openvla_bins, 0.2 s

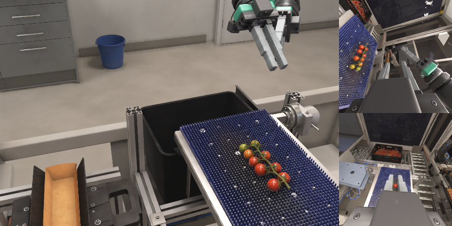R 215 -100 691, 28 90 -34, -94 18 -28, 13. L 251 -149 804, -33 65 -68, -18 -75 -63, 33. Base. Camera 566, 1 -83 -55

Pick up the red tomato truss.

128 139 135 128 128 128 42 128 139 135 128 128 128 106 128 128 128
